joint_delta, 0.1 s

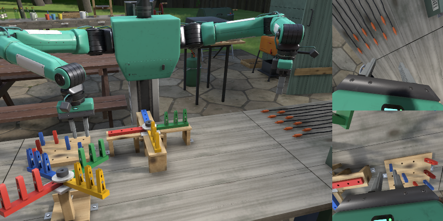R joints 107 57 -113 108 -85 79 48, 558 -319 112, 1 0 -100, 0 -100 0, 29. L joints 116 71 -111 101 -81 92 -99, 544 458 195, 0 0 -100, 78 -63 0, 68. Torso joints 570. Base. Camera 1353 -203 566, -87 21 -44, 24 97 -1

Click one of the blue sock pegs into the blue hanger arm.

R488517494505485492491500 L499499500499500500500500 B500500500
